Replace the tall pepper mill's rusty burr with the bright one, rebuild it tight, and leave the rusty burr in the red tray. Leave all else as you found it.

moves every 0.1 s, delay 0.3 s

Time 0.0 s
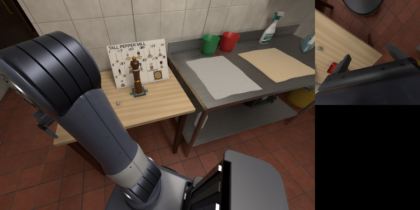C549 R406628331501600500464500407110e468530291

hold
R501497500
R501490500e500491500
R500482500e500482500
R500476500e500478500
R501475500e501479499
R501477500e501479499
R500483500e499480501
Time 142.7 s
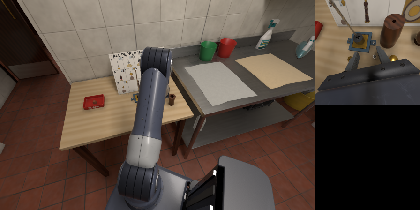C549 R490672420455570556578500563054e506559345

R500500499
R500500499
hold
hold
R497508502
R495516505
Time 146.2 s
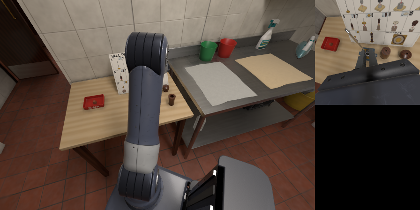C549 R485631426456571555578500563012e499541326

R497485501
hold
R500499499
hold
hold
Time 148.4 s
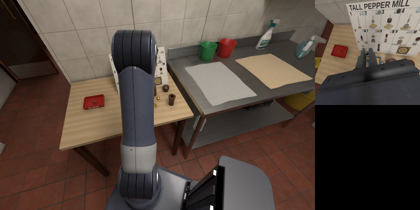C549 R471618432456571555578500563012e493539324

R500550499
R500551499
R500550499
R500551499
R500548499
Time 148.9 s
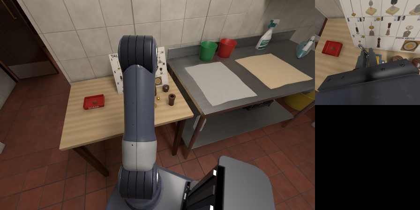C549 R470641432456571555578500563012e493546333

R500545499
R500538499
R500528499
R500518499
R500509499
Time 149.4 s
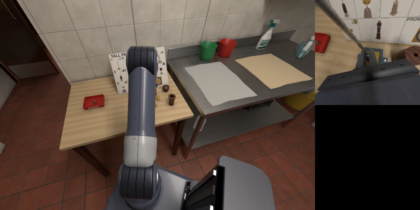C549 R470668432456571555578500563012e494559346

R500503499
hold
hold
R500500499500500500517
hold
hold
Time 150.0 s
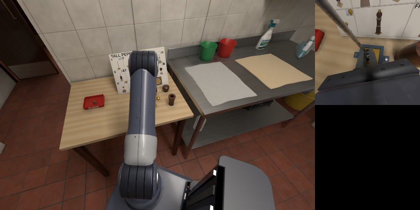C549 R470675432456571555578500563012e494565351

hold
hold
hold
R503497496
R509491489
R512487481
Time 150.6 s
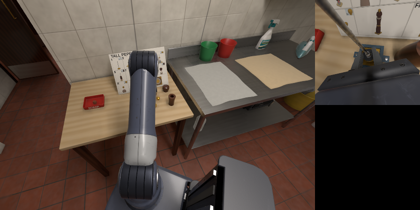C549 R470675432456571555578500563029e494565351

R512488474
R507494468500500500510
R497502461
R491507462
R491507469
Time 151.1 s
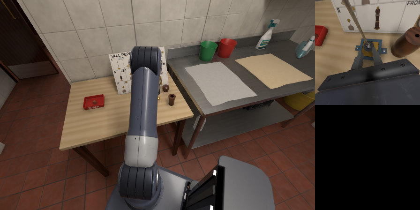C549 R475670421456570556578500562029e497557344

R494505480
R497502491
hold
hold
R497509502499500500500
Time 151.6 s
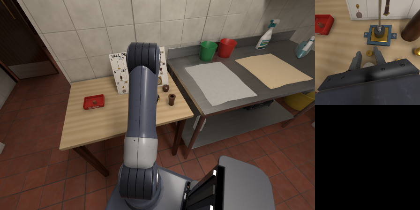C549 R472673407456570556578500562039e495554342

R495518504
R494522506
R495522506
R496516504
R498508502
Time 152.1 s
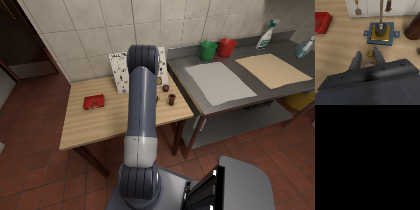C549 R471678408456571555578500562039e495557345

R499503500
hold
hold
R500499500500500500462
hold
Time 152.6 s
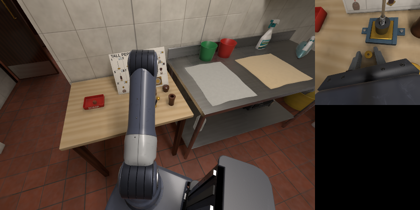C549 R469685410456571555578500563039e494564350

hold
hold
hold
hold
hold
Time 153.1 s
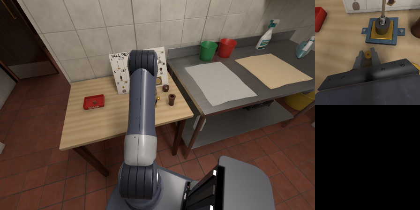C549 R469685410456571555578500563022e493564350

hold
R500488499
R500475500
R500461502
R500451504
R500445506
R500446507
R500446508
